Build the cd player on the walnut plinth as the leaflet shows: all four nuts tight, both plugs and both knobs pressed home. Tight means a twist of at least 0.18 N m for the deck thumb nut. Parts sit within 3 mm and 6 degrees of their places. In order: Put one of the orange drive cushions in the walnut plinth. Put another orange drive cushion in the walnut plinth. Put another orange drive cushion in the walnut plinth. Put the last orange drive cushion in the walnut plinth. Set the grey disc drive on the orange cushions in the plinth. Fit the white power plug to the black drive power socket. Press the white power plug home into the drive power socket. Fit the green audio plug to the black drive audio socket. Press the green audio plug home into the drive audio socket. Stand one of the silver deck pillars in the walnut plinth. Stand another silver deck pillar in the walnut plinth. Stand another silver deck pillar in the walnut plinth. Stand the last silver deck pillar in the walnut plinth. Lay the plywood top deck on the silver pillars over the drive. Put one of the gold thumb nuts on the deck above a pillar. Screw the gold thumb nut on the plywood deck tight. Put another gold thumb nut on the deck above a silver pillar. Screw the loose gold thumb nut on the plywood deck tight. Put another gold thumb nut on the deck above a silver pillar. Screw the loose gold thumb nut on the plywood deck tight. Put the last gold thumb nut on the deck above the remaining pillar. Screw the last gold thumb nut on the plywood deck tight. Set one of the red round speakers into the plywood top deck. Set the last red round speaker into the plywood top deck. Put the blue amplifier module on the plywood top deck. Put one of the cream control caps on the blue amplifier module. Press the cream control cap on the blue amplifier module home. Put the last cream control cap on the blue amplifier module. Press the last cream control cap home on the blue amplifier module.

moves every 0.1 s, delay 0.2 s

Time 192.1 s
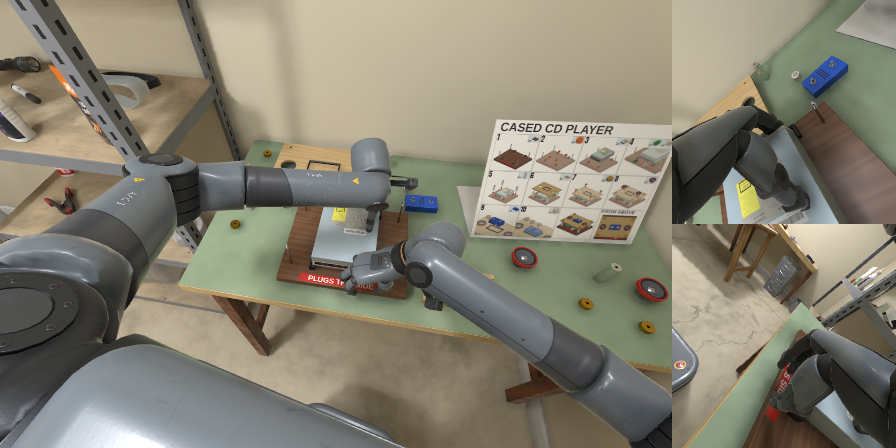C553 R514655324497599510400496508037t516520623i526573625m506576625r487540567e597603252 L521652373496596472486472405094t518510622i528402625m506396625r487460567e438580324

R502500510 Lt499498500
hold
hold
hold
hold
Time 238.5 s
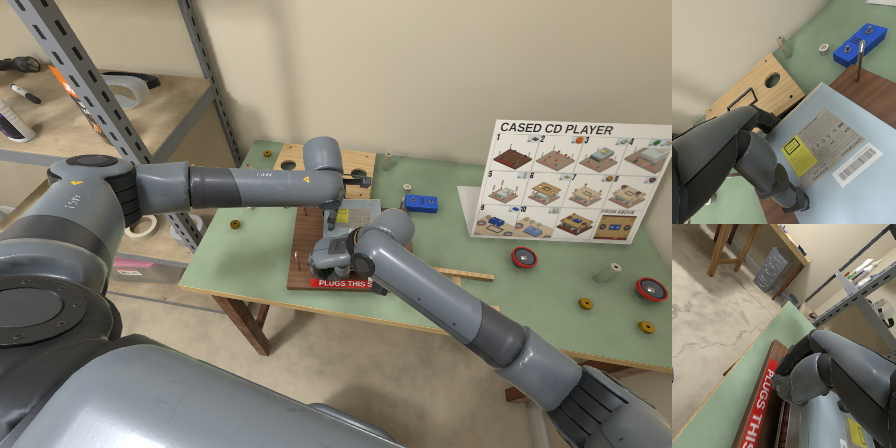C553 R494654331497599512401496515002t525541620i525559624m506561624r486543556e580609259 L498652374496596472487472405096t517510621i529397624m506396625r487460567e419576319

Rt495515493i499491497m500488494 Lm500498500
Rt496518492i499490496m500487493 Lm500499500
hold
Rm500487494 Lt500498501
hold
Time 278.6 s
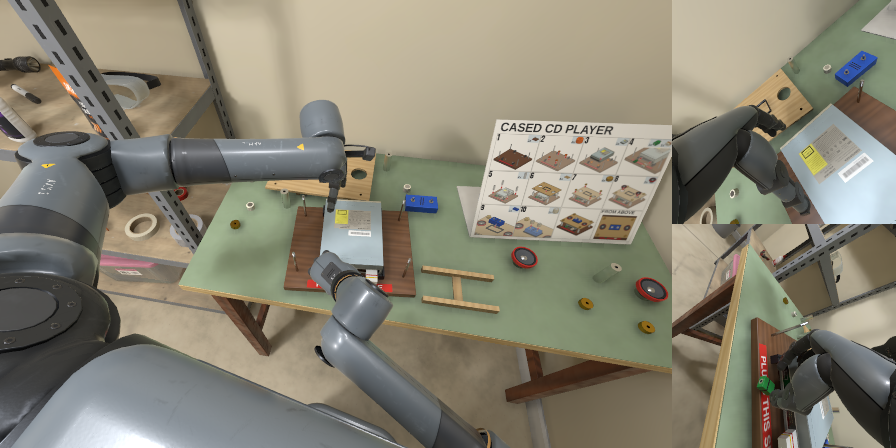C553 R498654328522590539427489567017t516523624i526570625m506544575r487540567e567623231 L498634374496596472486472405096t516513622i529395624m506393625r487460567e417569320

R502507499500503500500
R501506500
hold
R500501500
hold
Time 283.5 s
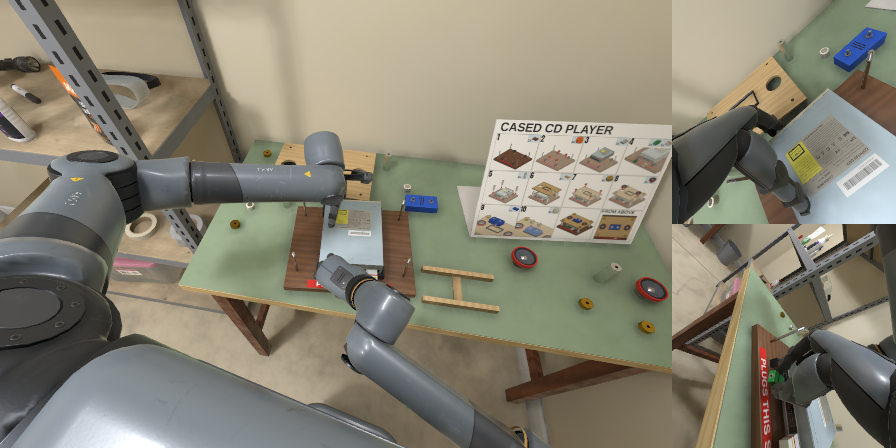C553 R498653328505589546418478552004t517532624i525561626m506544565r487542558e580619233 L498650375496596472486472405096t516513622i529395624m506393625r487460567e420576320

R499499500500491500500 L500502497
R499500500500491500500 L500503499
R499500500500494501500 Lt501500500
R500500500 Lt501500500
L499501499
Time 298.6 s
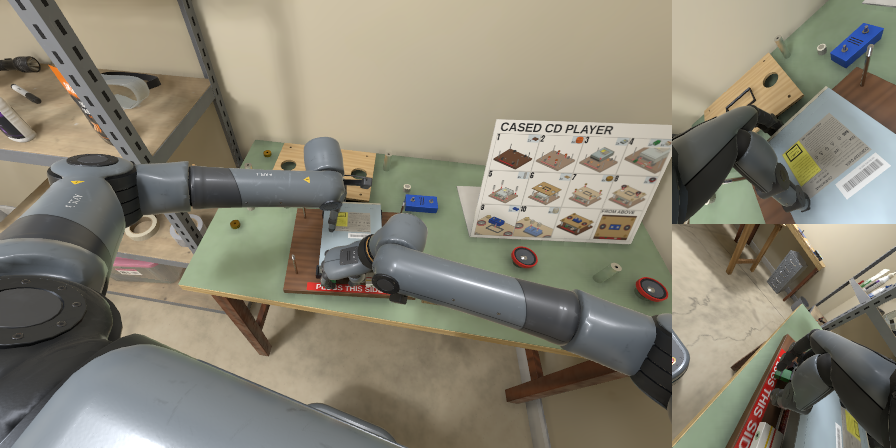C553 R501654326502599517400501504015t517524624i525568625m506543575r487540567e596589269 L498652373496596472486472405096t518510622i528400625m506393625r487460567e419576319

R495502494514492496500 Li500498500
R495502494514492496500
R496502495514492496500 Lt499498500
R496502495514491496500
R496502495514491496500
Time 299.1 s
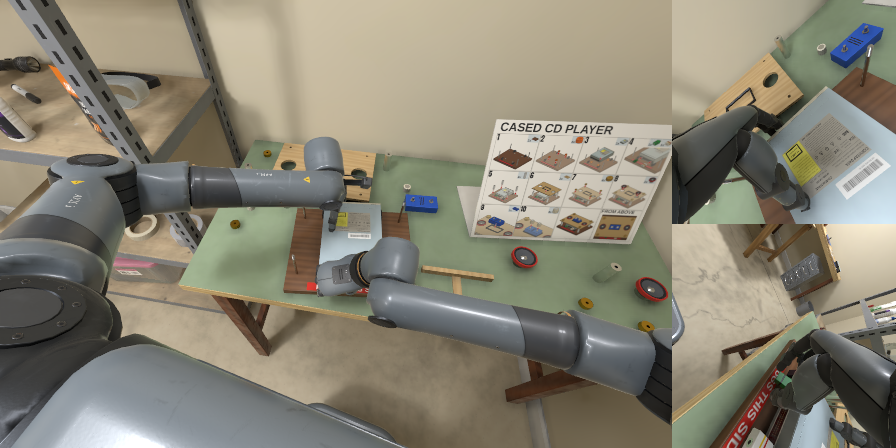C553 R499654324505591542401510490015t517524624i525568625m506543575r487540567e597592266 L498652373496596472486472405096t517510622i529395624m506393625r487460567e419576319

R496503494513492496500 Lt500498500
R496503494513492496500
R496502495513492496500
R498502497510495497500 Lt500498501
L500502500
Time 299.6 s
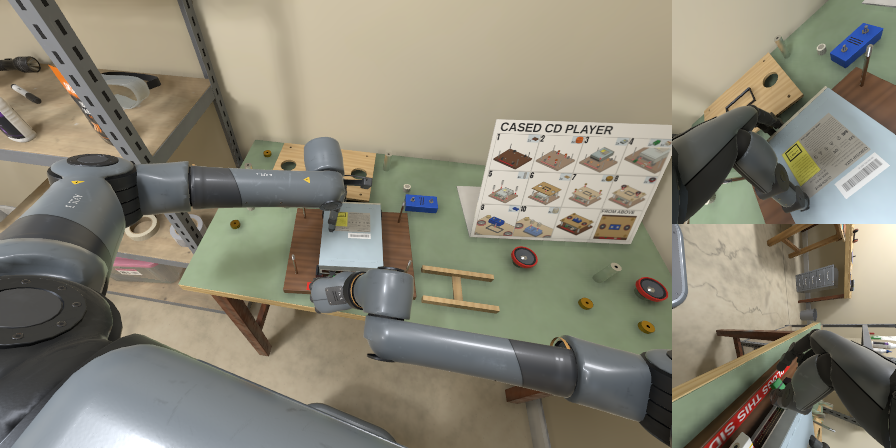C553 R497655322503577564404521479015t517524624i525568625m506543575r487540567e597596261 L498652373496596472486472405096t517510622i529394623m506393625r487460567e419576319

R500501500501499500500
hold
hold
Lt501498500
hold
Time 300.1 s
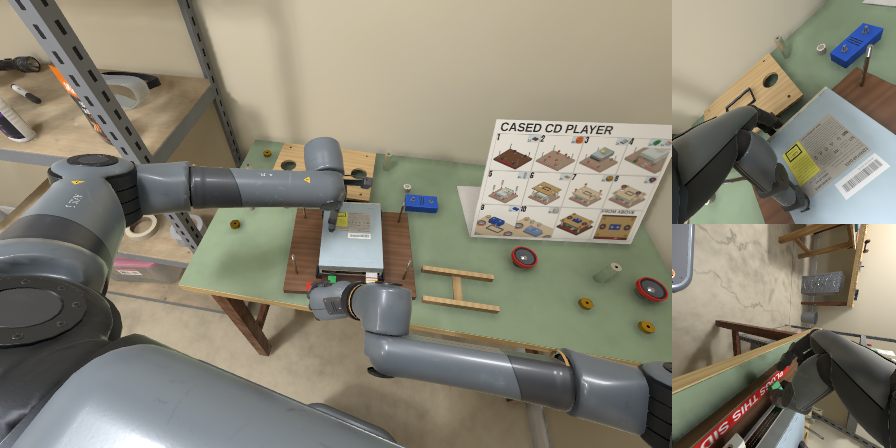C553 R496655321501570571406525476015t517524624i525568625m506543575r487540567e597598259 L498652373496596472486472405096t517510622i529394623m506393625r487460567e420576319

Rt500501500i500505500m500495501r500496499
Ri501517500m500498507r500497493
Ri502520501m500505513 Lt501498501
Ri502523499m500506513r500500494
Ri502523497m500508513
Ri502523495m500509512
Ri502522492m500508511
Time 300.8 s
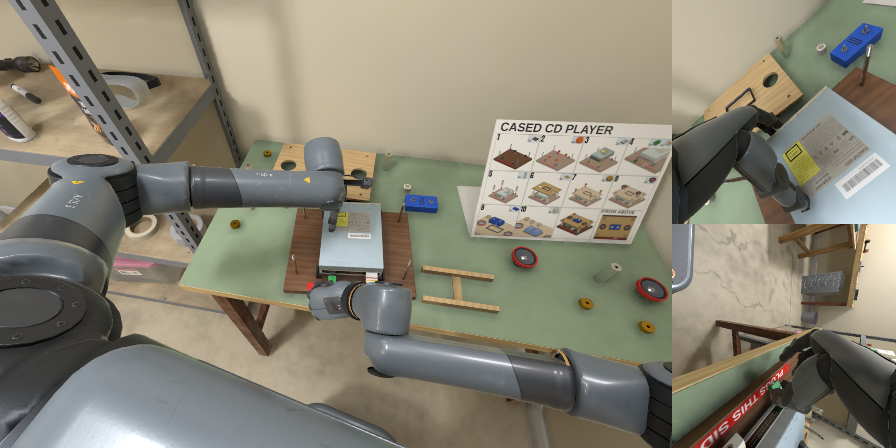C553 R496655321501570571406525476027t517525624i528592625m506546588r487538560e597598259 L498652373496596472486472405096t517511622i529394623m506393625r487460567e419576319

Ri502520491m500506509
Ri502516491m500503507
Ri502516489m500502507
Ri501513489m500502506
Ri501513488m500502506
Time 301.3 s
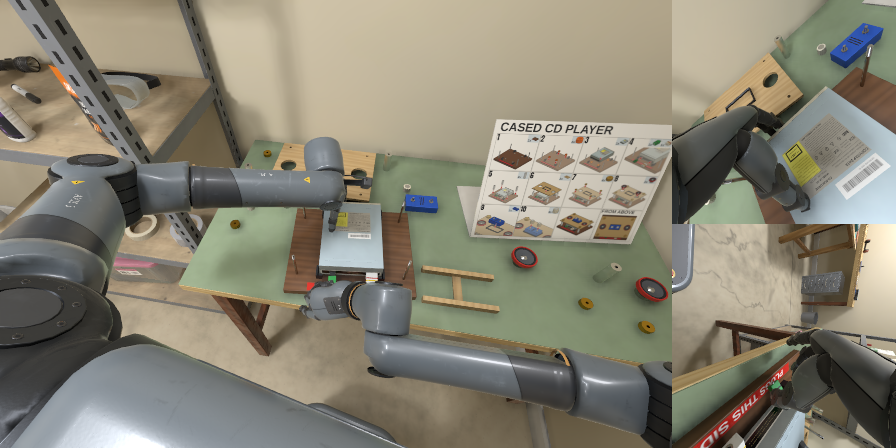C553 R496655321501570571406525476048t517525624i531624614m506555603r487538559e597598259 L498652373496596472486472405096t517510622i529394623m506393625r487460567e420576319

Ri501512488m500503506
Rm500503506
Rm500503506
Rm500504506
Rm500504506 Lt500498500
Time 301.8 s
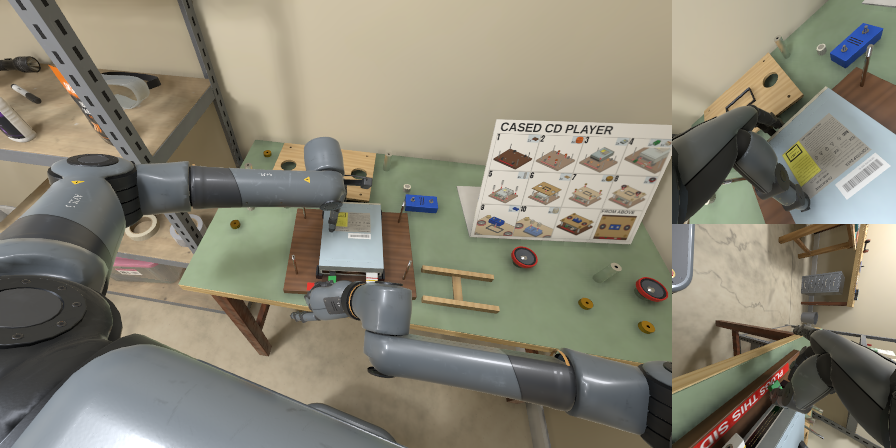C553 R496655321501570571406525476058t517525624i533642597m506559613r487538559e597598259 L498652373496596472486472405096t517510622i529394623m506393625r487460567e420576319

Rm500504505
Rm500505505
Rm500505505
hold
hold
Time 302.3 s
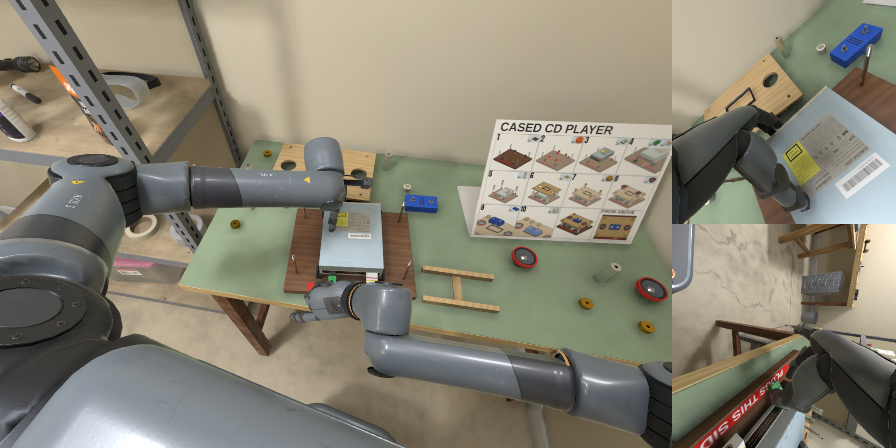C553 R496655321501570571406525476062t517525624i533642597m506566622r487538559e597598259 L498652373496596472486472405096t517510622i529394623m506393625r487460567e420576319

hold
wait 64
R500504504500501500500t500501500
R500508508
R500509510500501500500
R499508509500501500500
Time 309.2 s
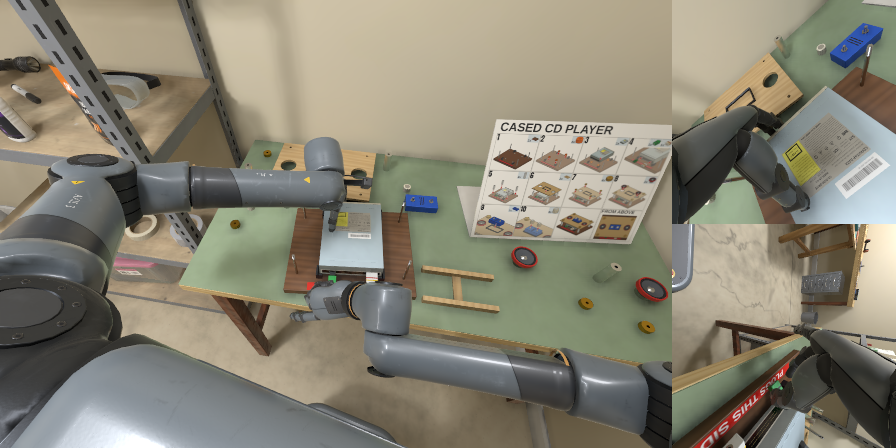C553 R496656322501570571406525477063t517525624i533642597m506569625r487538559e597598259 L498652373496596472486472405096t517510622i529394623m506393625r487460567e419576319

R499506506
R500504503
hold
R500501501
hold
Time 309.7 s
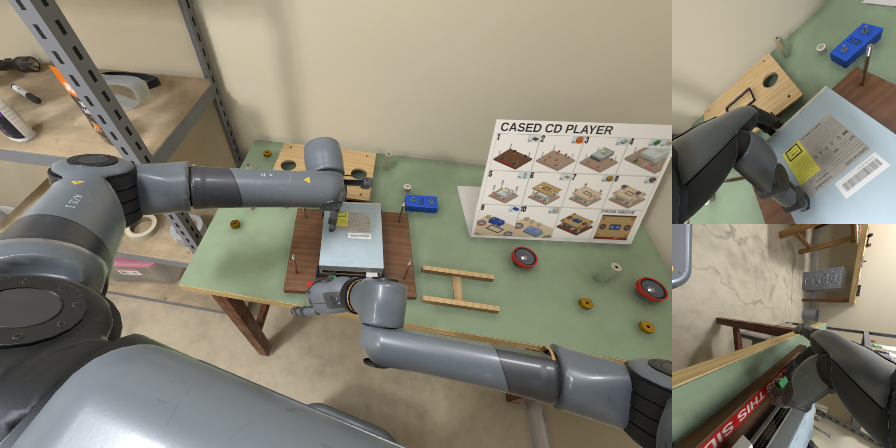C553 R496660325502570571406525478063t517526624i533642597m506568625r487538559e594599260 L498652373496596472486472405096t517510622i529394623m506393625r487460567e420576319

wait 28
Rt500497500m500498500
Rt502508499
hold
Rt501508499m500498500
Rt501505499m500498500
hold
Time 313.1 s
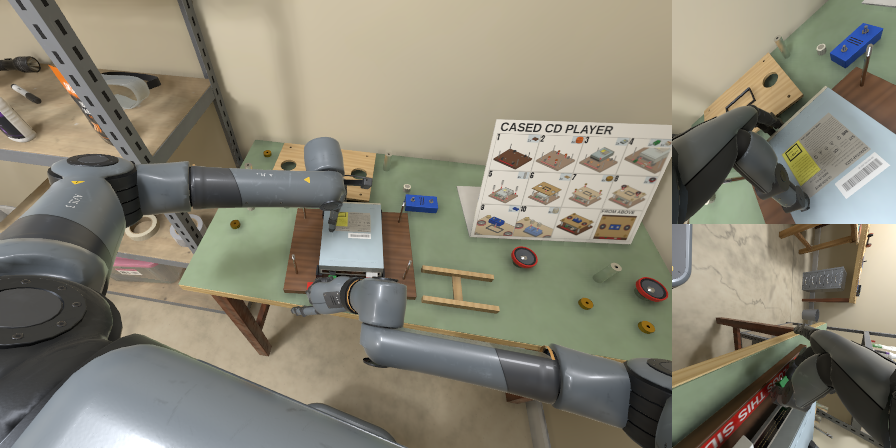C553 R496660326502570571406525478057t518530623i533642597m506567625r487538559e594599260 L498652373496596472486472405096t517510622i529394623m506393625r487460567e420576319

Rm500498500
Rt500502500m500498500
Rt500505499
Rt501505499m500498500
hold
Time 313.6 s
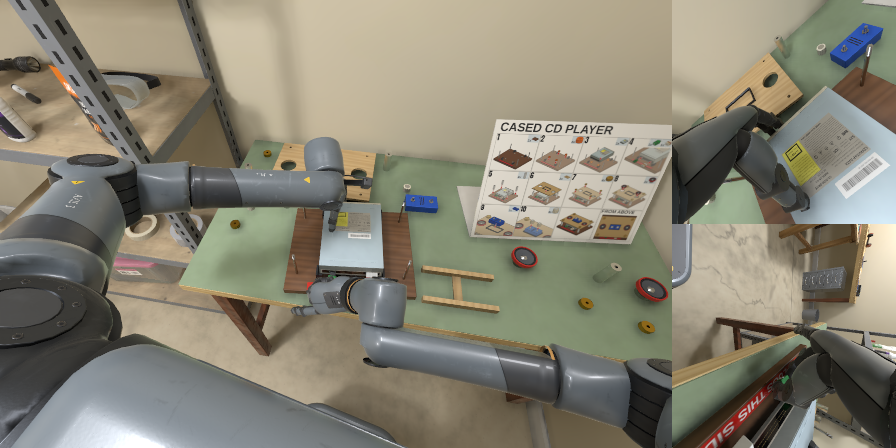C553 R496660326502570571406525478052t519534622i533642597m506565625r487538559e594599260 L498652373496596472486472405096t517510622i529394623m506393625r487460567e420576319

Rt500503499
Rt500501500
Lt501498501
Rt499499500
hold
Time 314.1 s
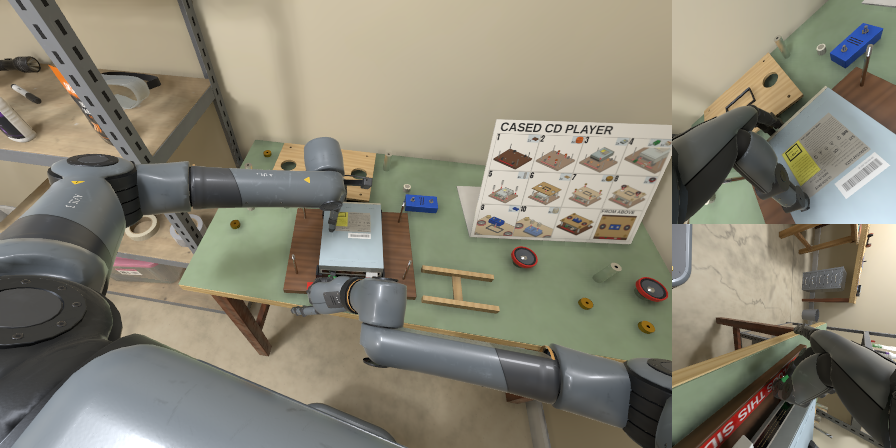C553 R496660326502570571406525478051t519536622i533642597m506565626r487538559e594599261 L498652373496596472486472405096t517510622i529394623m506393625r487460567e419576319

hold
Lt500498500
Rt500503499
hold
hold
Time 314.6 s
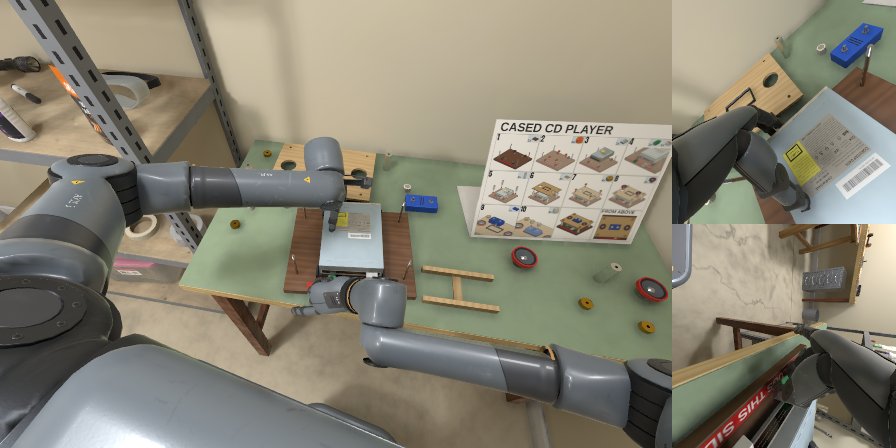C553 R496660326502570571406525478052t518534623i533642597m506564625r487538559e594599260 L498652373496596472486472405096t518510622i529394623m506393625r487460567e420576319

Lt500498501
hold
hold
hold
hold
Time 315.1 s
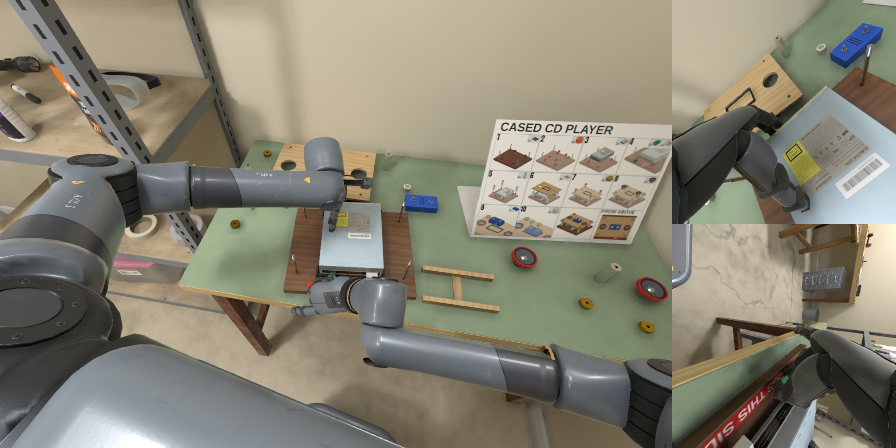C553 R496660326502570571406525478052t519535622i533642597m506564625r487538559e594599260 L498652373496596472486472405096t517511622i529394623m506393625r487460567e419576319

Lt500498500
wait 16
Lt501498501
hold
hold
hold
hold
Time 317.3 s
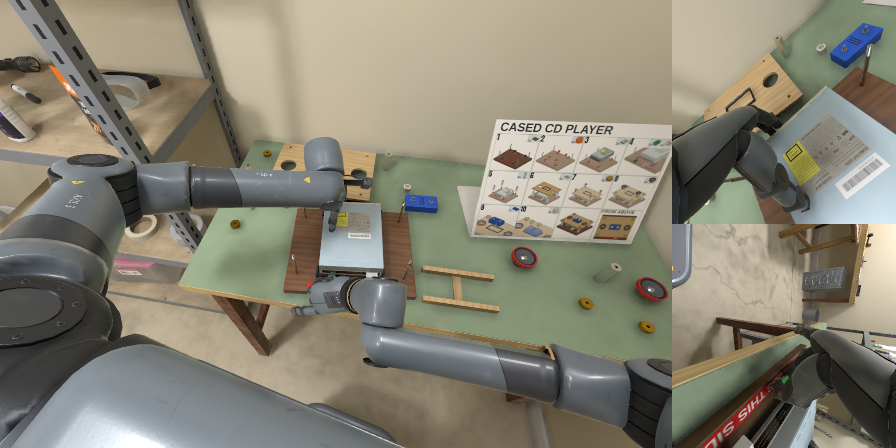C553 R496660326502570571406525478052t519535622i533642597m506564626r487538559e594599260 L498652373496596472486472405096t517511622i529394623m506393625r487460567e419576319

Lt500498500
hold
hold
hold
hold
Lt500498501
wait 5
Lt500498500
hold
hold
hold
hold
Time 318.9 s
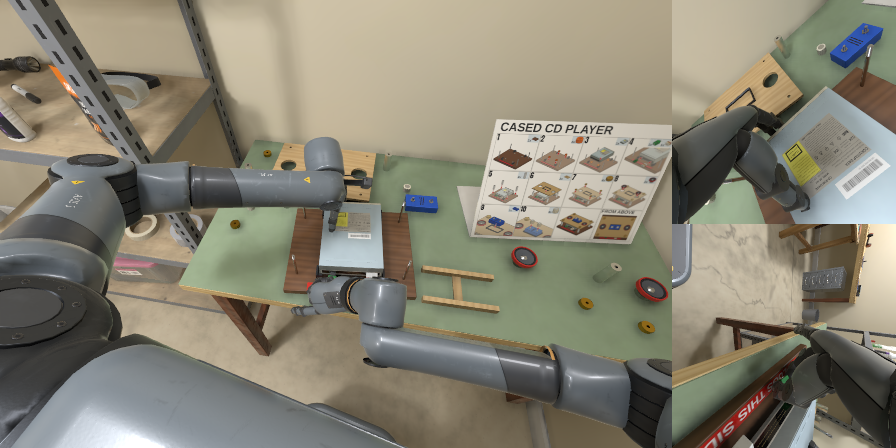C553 R496660326502570571406525478051t519535622i533642597m506564626r487538559e594599260 L498652373496596472486472405096t517510622i529394623m506393625r487460567e420576319

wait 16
R501499500498500500500 L500500500
R501498500495499500500 L500498500
R501496501491499501500 L500496500
R501495501488498501500 L500496499
R501494501486498501500 L500497497t500502500
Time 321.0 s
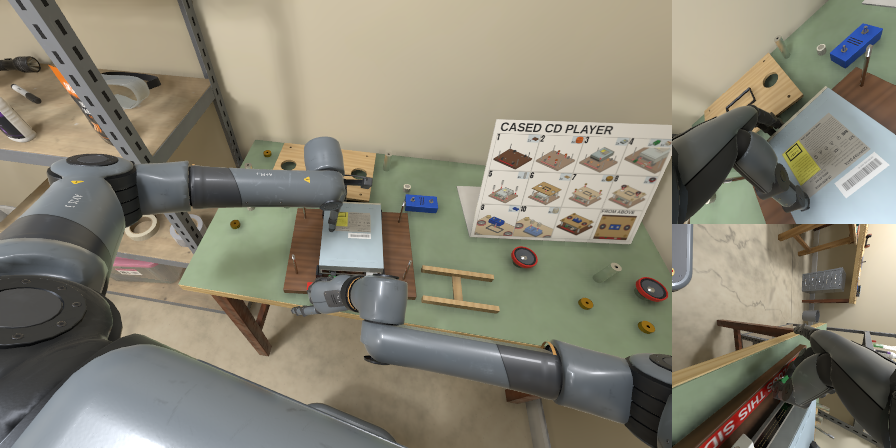C553 R496660325502573569406525477052t519535622i533642597m506564626r487538559e595597262 L498651373496596472486472405096t517509622i529394623m506393625r487460567e419576319

R501494502485498502500 L499499495t500504500
R501494502484498502500 L499501496
R502494502484497501500 L500503498t500502500
R502494503485497501500 L500504499
R501494503486498502500 L500504500
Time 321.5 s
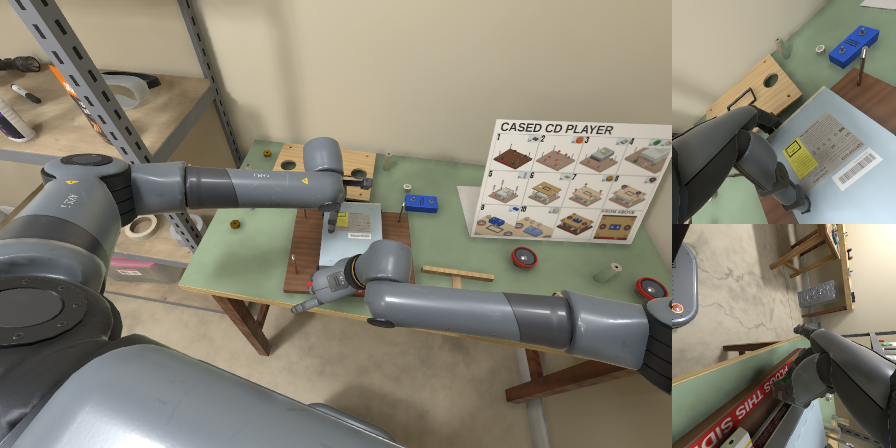C553 R496657325498588548407515468051t519535622i533642597m506564626r487538559e595583274 L498650371496596472486472405096t517513622i529394623m506393625r487460567e418576319

R500495502488499501500
R500496501490499501500 L500501500
R501497501493499501500
R500498501495499501500
hold
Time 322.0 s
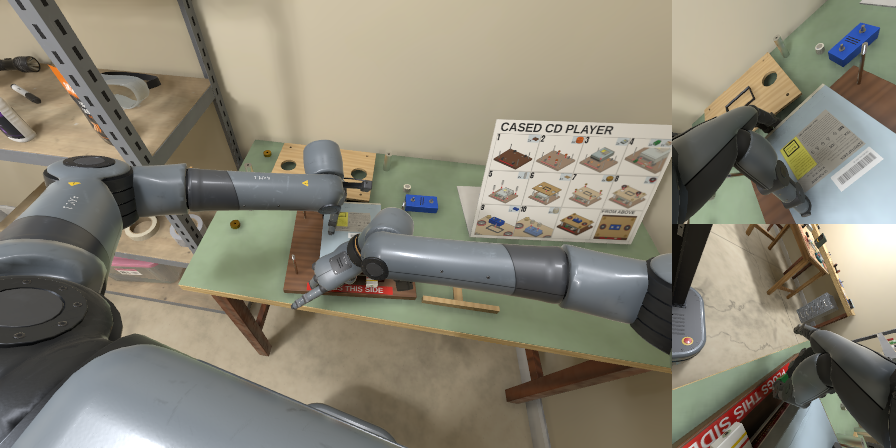C553 R497655325494596526408505462051t519536622i533642597m506565626r487538559e591575281 L498652371496596472486472405096t517514622i529394623m506393625r487460567e418577319

Lt500499500
Lt500498501
R501500500
hold
hold
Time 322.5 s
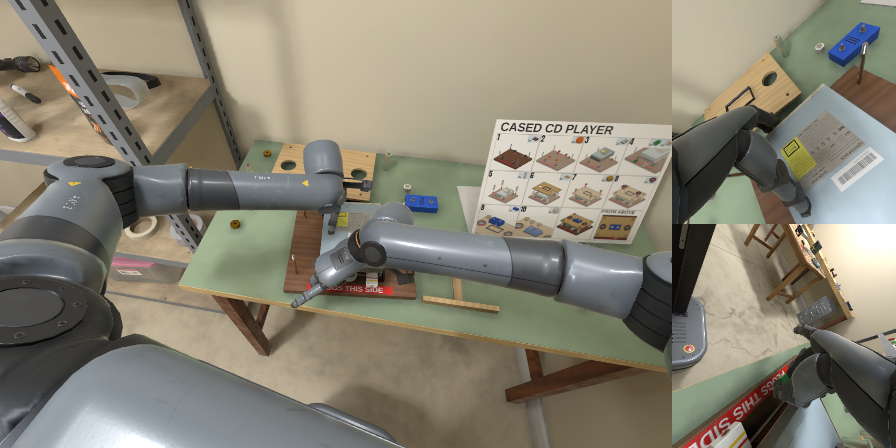C553 R497655325493597522408503461051t519536622i533642597m506565626r487538559e591576281 L498652371496596472486472405096t517514621i529394623m506393625r487460567e419576319

hold
L500501500
Ri500499502
hold
Ri500497504
hold
Ri500497504 Lt500498501
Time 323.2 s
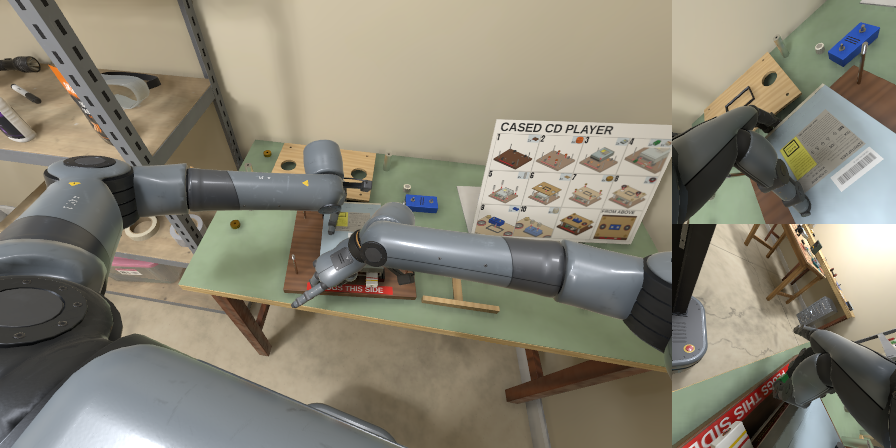C553 R497655325493597522408503461051t519536622i533642598m506565626r487538559e591576281 L498652371496596472486472405096t517513622i529394623m506393625r487460567e419577319

Ri500497504
Ri500497504
Ri500497503
Ri500496503 Lt500497500
Ri500496503
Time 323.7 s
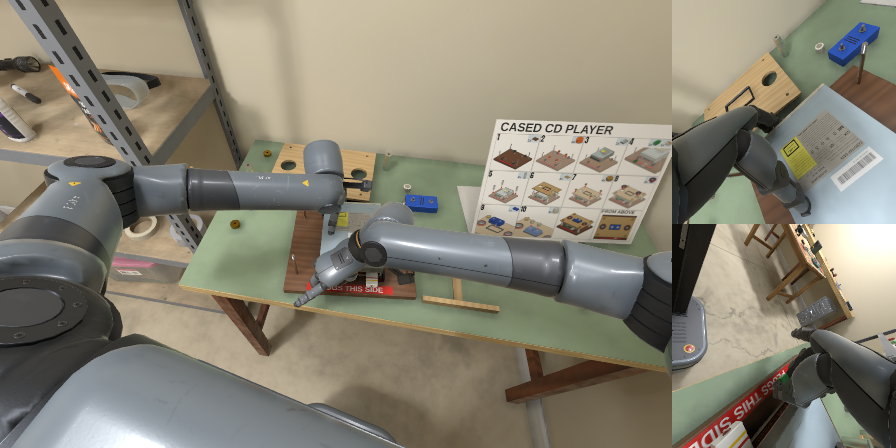C553 R497655325493597522408503461048t519536622i533637604m506565626r487538559e591576281 L498652371496596472486472405096t517513622i529394623m506393625r487460567e419577319

Ri500496503
Lt500497501
hold
Lt500498501
hold
hold
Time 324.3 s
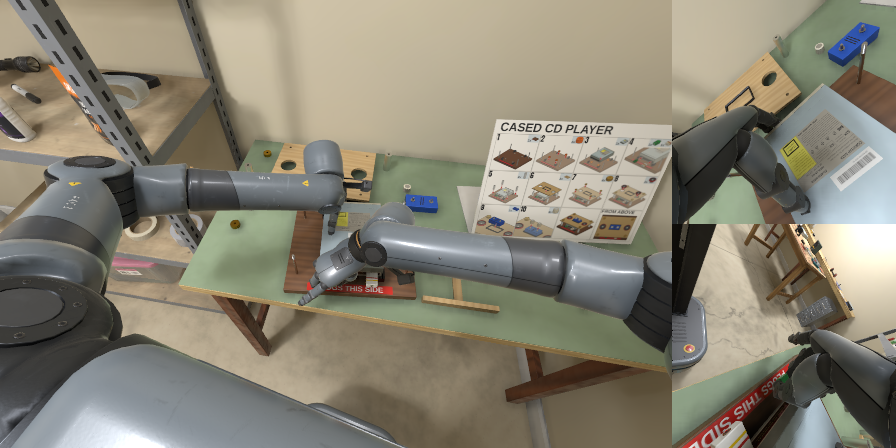C553 R497655325493597522408503461044t519536622i531628612m506565626r487538559e591576281 L498652371496596472486472405096t517513621i529394623m506393625r487460567e419577319

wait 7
Lt500497501
hold
hold
hold
Lt501497500
Lt501496500
hold
hold
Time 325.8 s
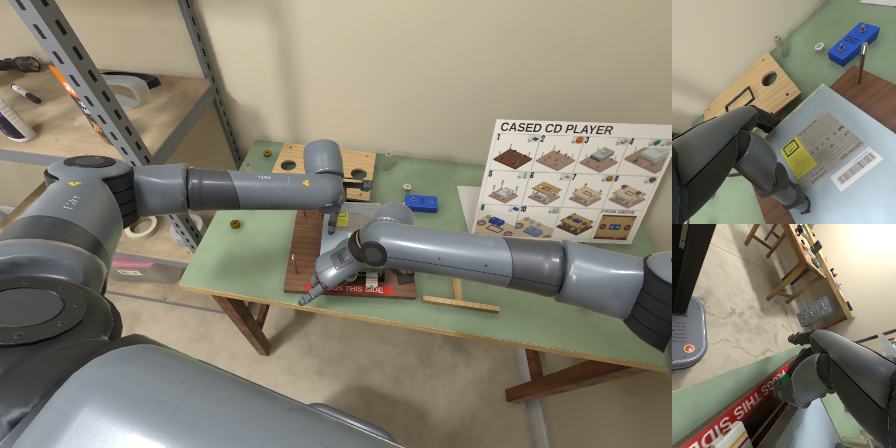C553 R497655325493597522408503461044t519536622i531627612m506565626r487538559e591576281 L498652371496596472486472405096t517512622i529394623m506393625r487460567e419577319

hold
hold
hold
hold
hold
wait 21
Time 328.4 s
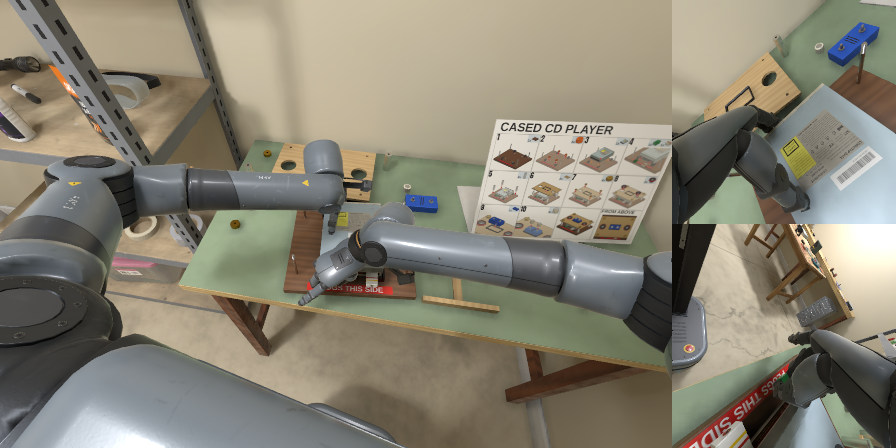C553 R497655325493597522408503461044t519536622i531628611m506564626r487538559e591576282 L498652371496596472486472405096t517510622i529394623m506393625r487460567e419577319

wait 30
Ri500501499m500498499
Ri500496503
Rm500497499
Ri500496503
Ri500496503m500496498
hold
Ri500496502
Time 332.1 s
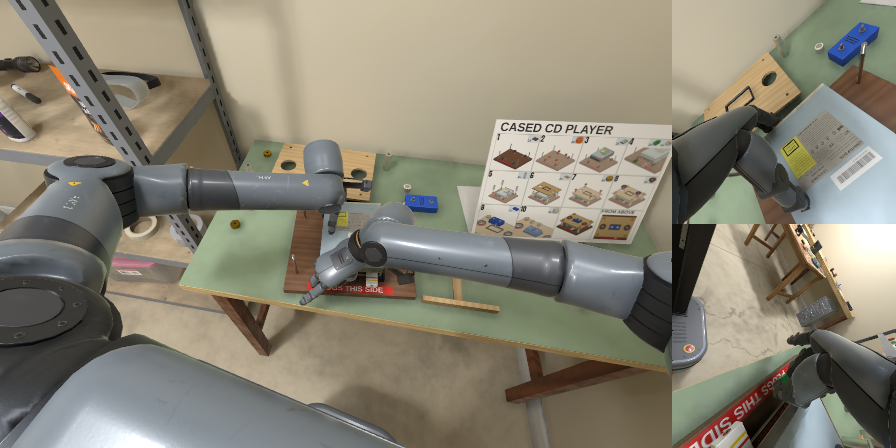C553 R497655325493597522408503461042t519536622i531624614m506564625r487538559e591576282 L498652371496596472486472405096t517510622i529394623m506393625r487460567e419577319

Ri500496502m500496499
Ri500496502
hold
hold
hold
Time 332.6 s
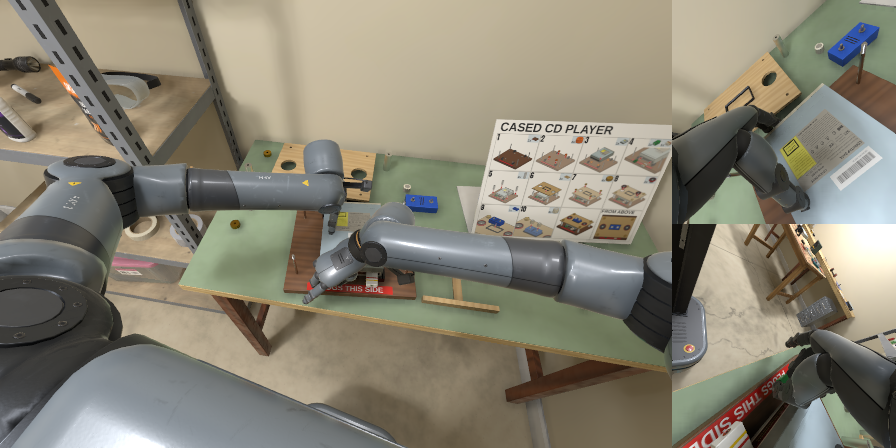C553 R497655325493597522408503461039t519535622i530617618m506563625r487538559e591576282 L498652371496596472486472405096t517510622i529394623m506393625r487460567e419577319

hold
Ri498481506m500500499
hold
Ri498483505
Ri499491502m500498499
Rm500497499
Rm500495499
hold
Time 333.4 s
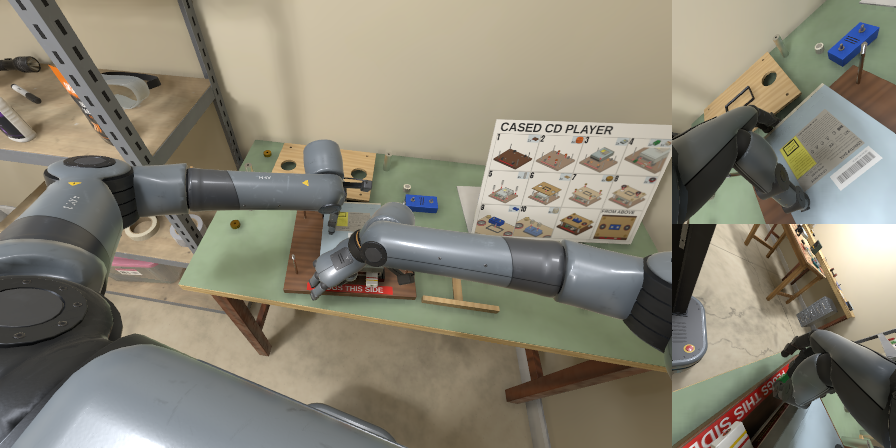C553 R497655325493597522408503461029t519535622i528597625m506564625r487538559e591576282 L498652371496596472486472405096t517510622i529394623m506393625r487460567e419577319

hold
Ri499492499m500499500
Ri498477500
Ri498482501
Ri499486501m500498499
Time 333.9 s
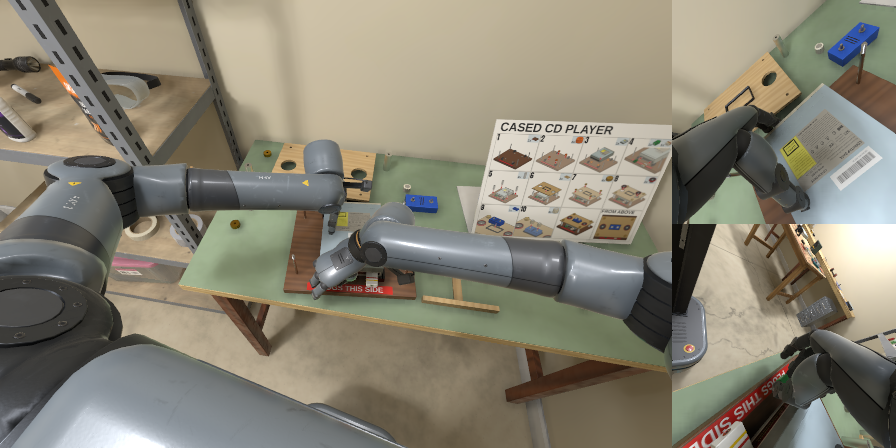C553 R497655325493597522408503461026t519535622i528592625m506563625r487538559e591576282 L498652371496596472486472405096t517510622i529394623m506393625r487460567e419577319

Ri499486500m500497498
Ri499486499m500496497
hold
Rm500495498
hold
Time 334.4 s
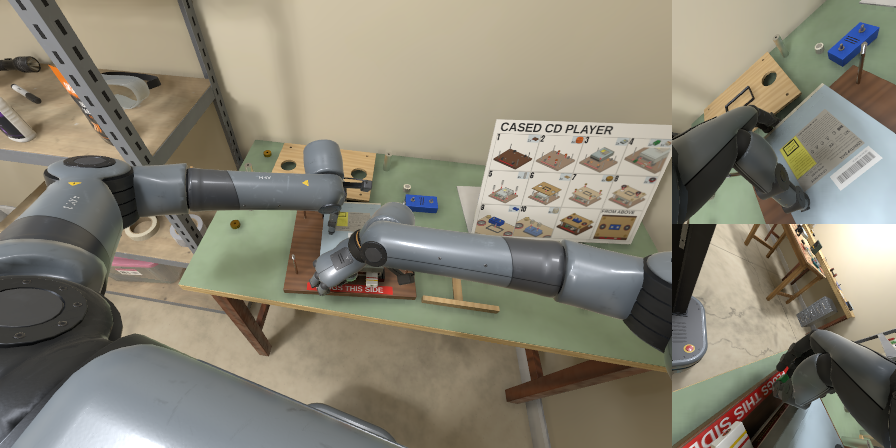C553 R497655325493597522408503461013t519535622i525565626m506563624r487538559e591576282 L498652371496596472486472405096t517510622i529394623m506393625r487460567e419577319

hold
hold
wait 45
Ri500496500m500501501
Rm500501502
Rm500501502
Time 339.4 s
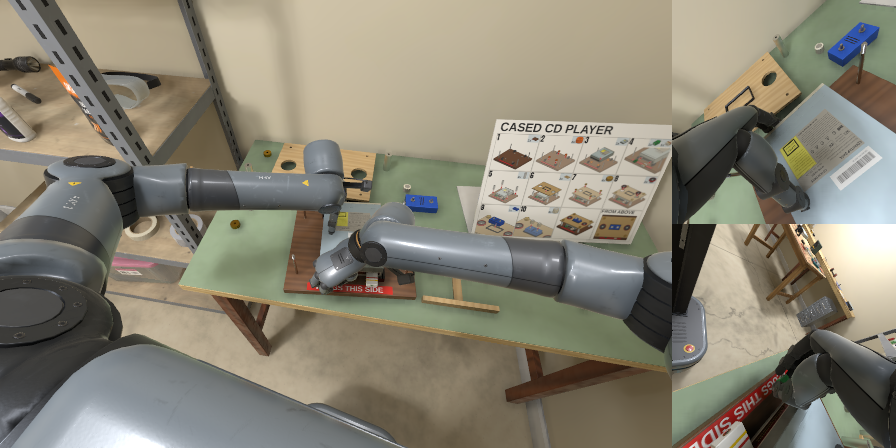C553 R497655325493597522408503461011t519534622i525561625m506563624r487538559e591576282 L498652371496596472486472405096t517510622i529394623m506393625r487460567e419577319

hold
Ri500497499m500497500
Ri500496499m500495498
hold
hold
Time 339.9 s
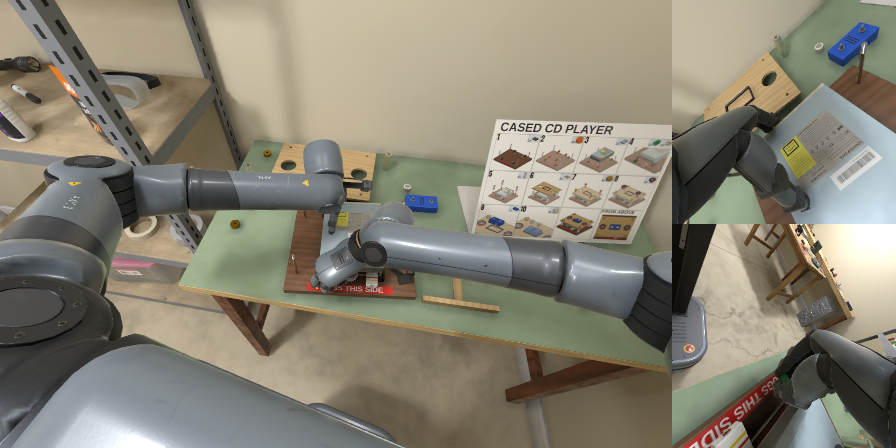C553 R497655325493597522408503461008t519535622i524557625m506564626r487538559e591576282 L498652371496596472486472405096t517510622i529394623m506393625r487460567e419577319

Ri500501500m500500498
Ri500502500m500500498
Ri500503500m500499497
hold
Rm500496499
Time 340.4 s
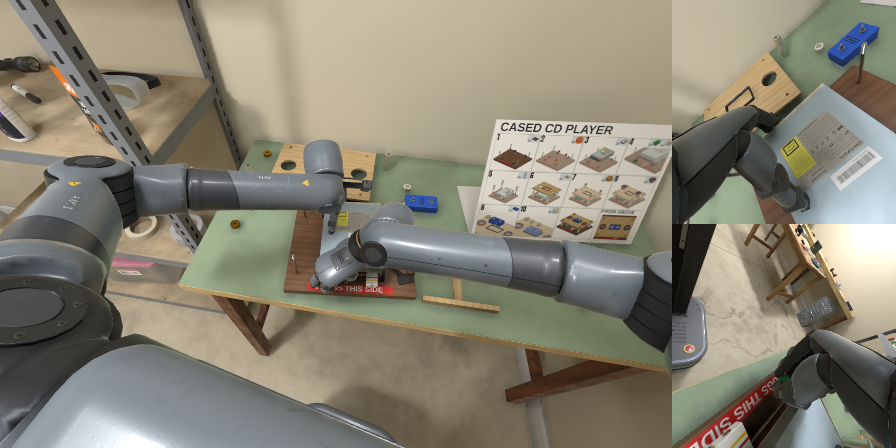C553 R497655325493597522408503461009t519535622i524557625m506564624r487538559e591576282 L498652371496596472486472405096t517510622i529394623m506393625r487460567e419577319

Ri500499500m500495500
hold
R500500501 L500501500
hold
R500500502 L500501499
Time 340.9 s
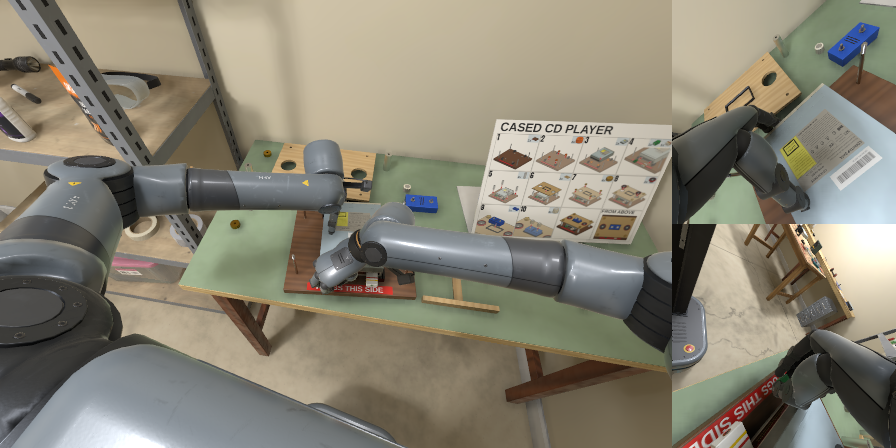C553 R497655325493597522408503461009t519535622i524558625m506563624r487538559e591576282 L498652371496596472486472405096t517510622i529394623m506393625r487460567e419577319

R501500503 L500501498
R501500504 L500501498
R501500504500500500500 L500501498
R501500504i500497500m500499500
Ri499496499 Li500503501
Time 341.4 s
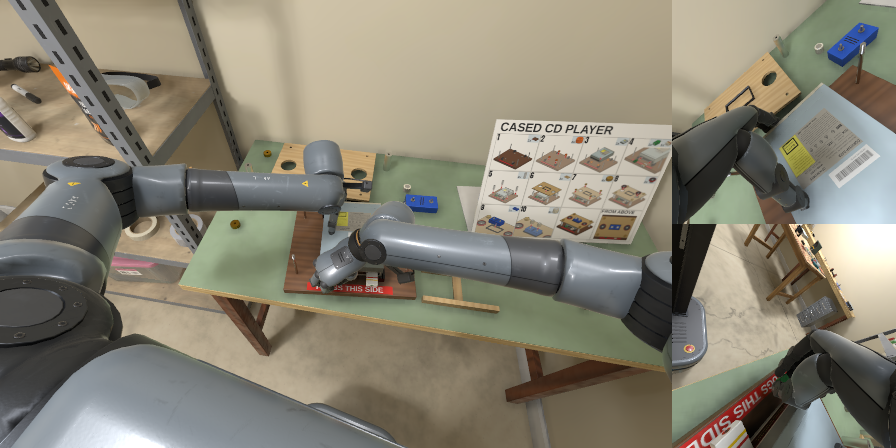C553 R497655326493597521408502461009t519535622i524558625m506563625r487538559e590576282 L498651371496596472486472405096t517509622i529392622m506393625r487460567e418577319

Ri499494499m500499500
Ri499493498m500498499
Ri499492497m500497499 Li500504502
Ri499491496m500496498
Li499505502
L500502498
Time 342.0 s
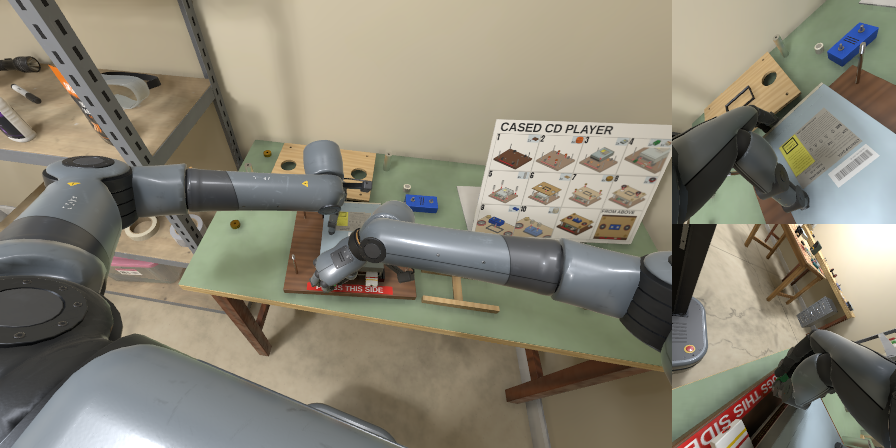C553 R497655326493598521408502460008t519535622i524557625m506564625r487538559e590576282 L498651371496596472486472405096t517509622i529392622m506393625r487460567e418576319

Li499507502
Li499507502
Li499507502
Li499507502
Li499509503
Li499510503
Li499511503
Li499512503
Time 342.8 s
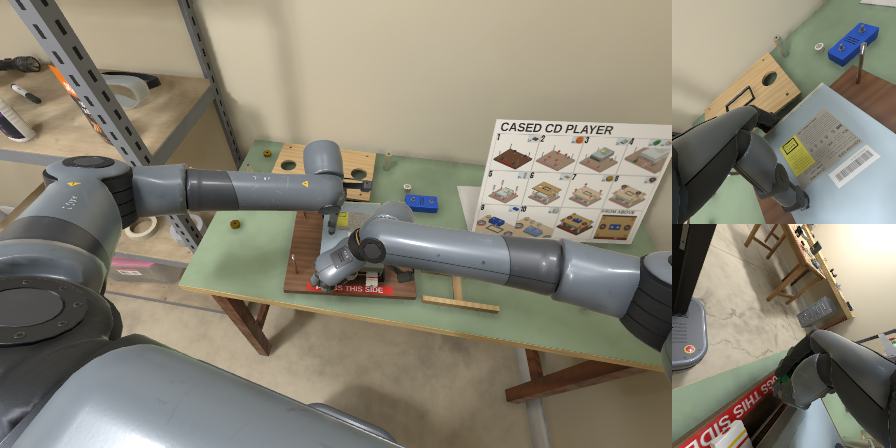C553 R497655326493598521408502460008t519534622i524556624m506563624r487538559e590576282 L498651371496596472487472405096t517509622i529394623m506393625r487460567e418576319

Lt501499501i499512503
Li499513503
Li499514504
Lt501498500i499513503
hold
Li499513503
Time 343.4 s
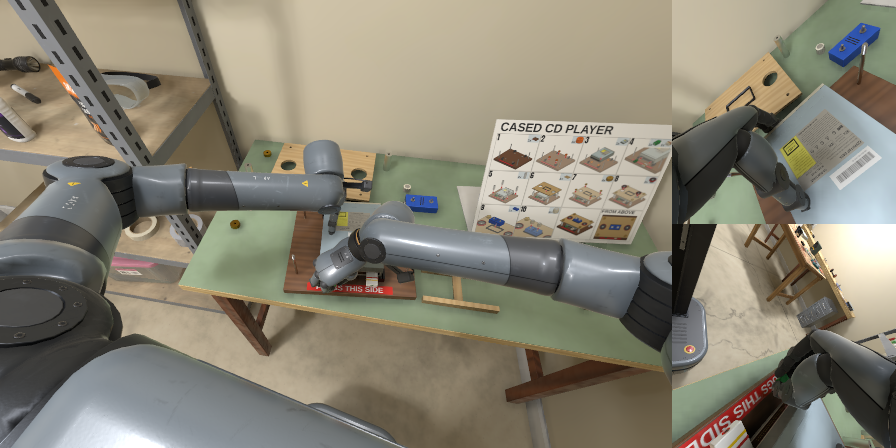C553 R497655326493598521408502460008t519535622i524556624m506563624r487538559e590576282 L498651371496596472487472405096t518510622i529396624m506393625r487460567e418576318

hold
Lt500498501
hold
hold
hold
Lt500498500
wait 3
R501499505
L500502495
R502498506 L500502494
R502498507i500500501m500501501 L500502494t499498501
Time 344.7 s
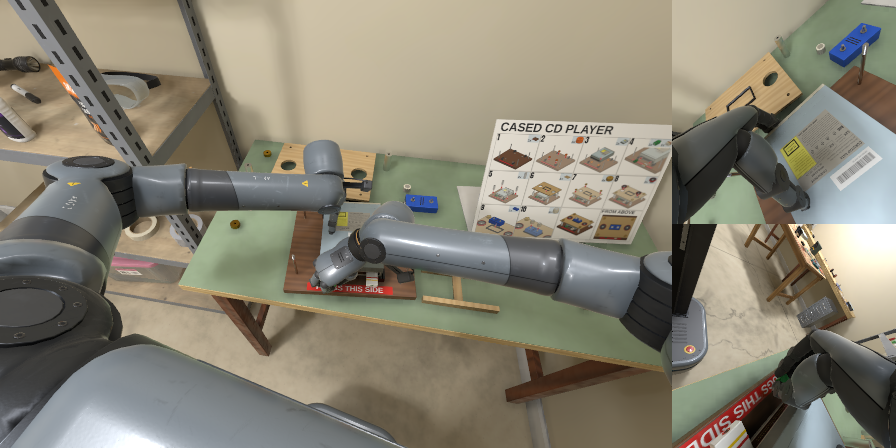C553 R497655326493598521408502460008t519535622i524556624m506563624r487538559e590576282 L498651371496596473487472405096t518510622i529397624m506393625r487460567e418576318

R502498508 L500502494
Ri500498500
Ri500492497m500496499 L500502494t500499500
Rt500502499m500493498
Rm500490497
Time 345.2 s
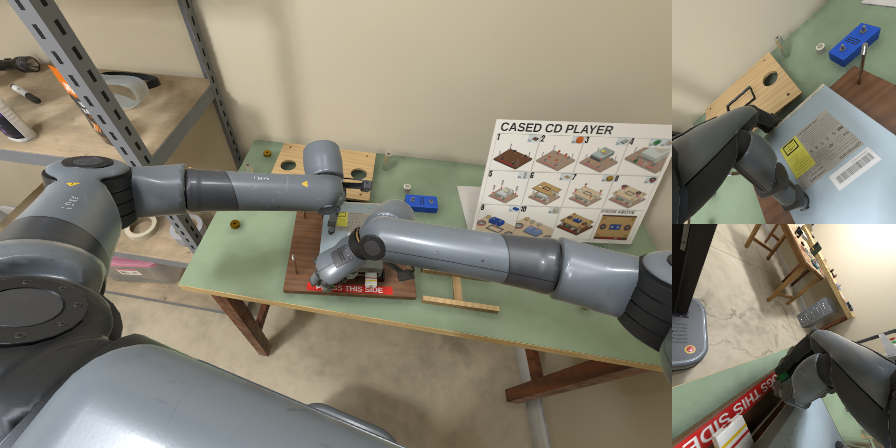C553 R497655326493598520408502460011t519536622i525562627m506566626r487538559e590576282 L498651371496596472487472405096t517509622i529396624m506393625r487460567e418576318

R501498506 Lt501499500
hold
Rm500498498
Rm500497497
Rm500496497
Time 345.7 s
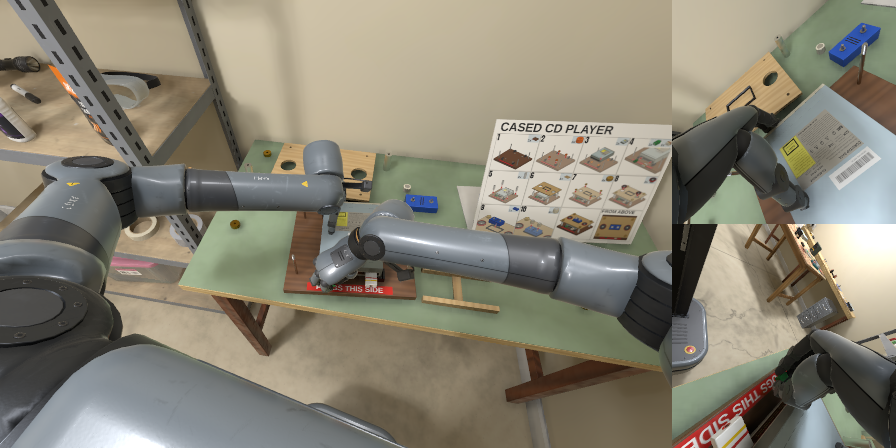C553 R497655326493598520408502460009t519536622i525560626m506564625r487538559e590576282 L498651371496596473487472405096t517509622i529395624m506393625r487460567e418576318

Rm500494497
Rm500492497
Rm500490497
R502498506
hold
Rm500499500
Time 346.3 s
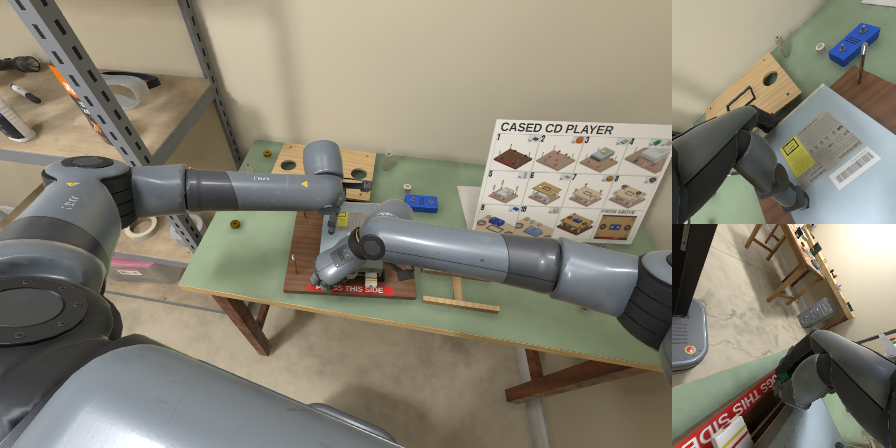C553 R497655326493598520408502460009t519536622i525560626m506564625r487538559e590576282 L498651371496596473487472405096t517509622i529395624m506393625r487460567e418576318

Rm500498500
Rm500497499 Lt501499500
Rm500494498
Rm500492497
Rm500491497
hold
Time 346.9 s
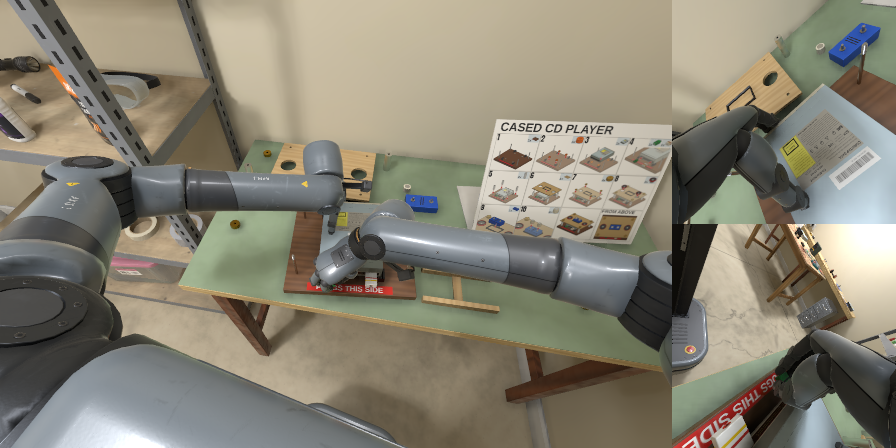C553 R497655326493598520408502460010t519536622i525560626m506565625r487538559e590576282 L498651371496596473487472405096t517509622i529395624m506393625r487460567e418576318

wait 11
R502497506
R503496506
R503496507 L500502494
R503497508 L500502493
hold
R503498509 L501502493
